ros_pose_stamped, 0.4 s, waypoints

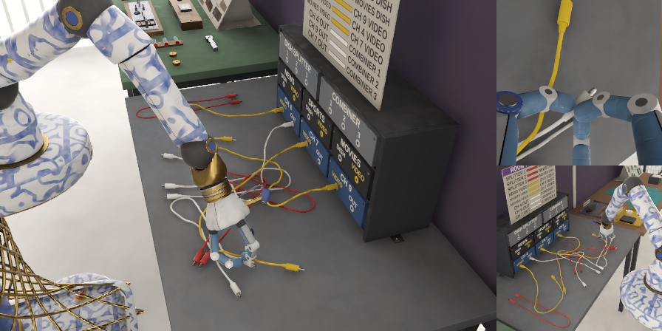R 510 -413 860, 23 -52 -82, -60 -74 30, 4, tips 0 -13 133, 3 2 126, -10 9 133. Base. Camera 318 -1066 1628, 23 76 -60, 96 -29 -1
pose: {position: {x: 0.5098, y: -0.4127, z: 0.8605}, orientation: {x: 0.913, y: -0.280, z: 0.193, w: 0.225}}
gripper: {position: 0.0043}
thumb: {thumb_x: 0.0000, thumb_y: -0.0133, thumb_z: 0.1331}
index: {index_x: 0.0029, index_y: 0.0018, index_z: 0.1258}
middle: {middle_x: -0.0103, middle_y: 0.0091, middle_z: 0.1325}
base: {forward: 0.0000, left: 0.0000, turn_left: 0.000}

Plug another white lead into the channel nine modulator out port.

pose: {position: {x: 0.5065, y: -0.4212, z: 0.8294}, orientation: {x: 0.915, y: -0.288, z: 0.185, w: 0.215}}
gripper: {position: 0.0000}
thumb: {thumb_x: 0.0000, thumb_y: -0.0072, thumb_z: 0.1291}
index: {index_x: 0.0037, index_y: 0.0018, index_z: 0.1278}
middle: {middle_x: -0.0057, middle_y: 0.0035, middle_z: 0.1285}
